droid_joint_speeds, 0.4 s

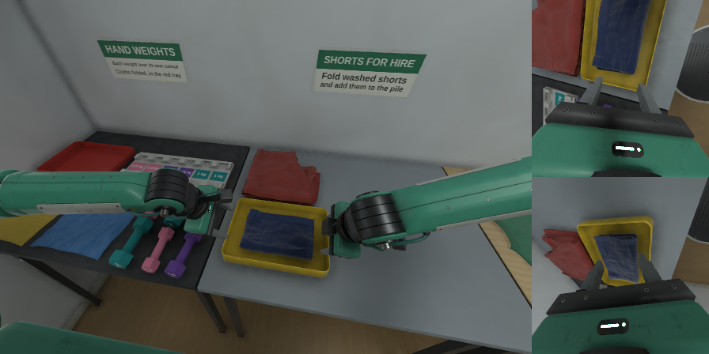R joints 110 36 -123 135 -121 57 18, 456 -97 961, 36 20 -91, -93 2 -37, 65. L joints 82 62 -95 136 -118 59 -14, 463 171 960, 34 -35 -88, -93 1 -36, 65. Torso joints 656. Base. Head 9 43. Camera 137 13 1452, 72 11 -69, 15 -99 0

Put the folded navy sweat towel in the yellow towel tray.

[0.12, 0.10, 0.02, -0.04, 0.37, -0.07, -0.28, 0.38, 0.09, 0.06, 0.07, -0.06, 0.35, 0.04, -0.18, 0.38, 0.000, 0.000, 0.000, 0.000, 0.00, 0.00]
